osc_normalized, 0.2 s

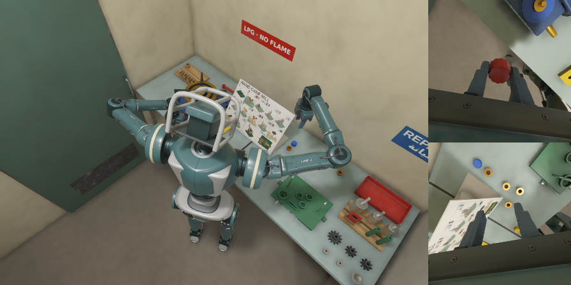R 415 -379 1173, 0 0 -100, -95 -33 0, 46. L 379 315 932, 1 0 -100, -1 -100 0, 34. Base. Camera -451 -199 2153, 53 17 -83, 28 -96 -2

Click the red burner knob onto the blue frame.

[0.000, 0.000, 0.000, 0.000, 0.000, 0.000, 0.16, 0.143, 0.032, 0.035, -0.003, 0.003, -0.183, 1.00, 0.000, 0.000, 0.000]
